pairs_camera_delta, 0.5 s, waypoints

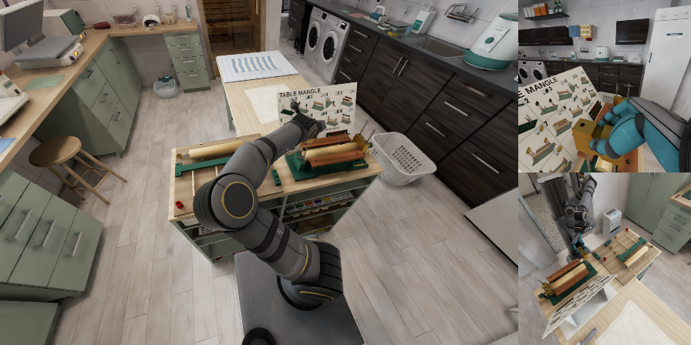R 193 -172 689, -14 -10 98, 98 -15 13, 18, tips 12 22 104, 17 53 106, 4 54 106. Base. Head -13 52. Camera 685, 0 -62 -79

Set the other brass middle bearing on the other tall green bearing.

position x=+0 y=+9 z=+11 grip=-15 thumb thumb_x=+3 thumb_y=+24 thumb_z=-8 index index_x=+0 index_y=-16 index_z=-6 middle middle_x=-1 middle_y=-9 middle_z=-3 | head pan=-0.1 tilt=+0.0
